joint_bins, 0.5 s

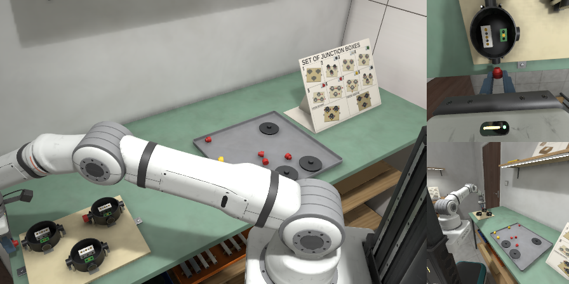R joints 4 71 47 0 62 -42, 794 -47 49, 0 -1 -100, -63 78 -1, 20. Torso joints 545. Base. Camera 189 457 824, 9 -79 -60, -99 -12 0

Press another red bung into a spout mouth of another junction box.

128 131 127 128 125 128 0 128 128 128 128
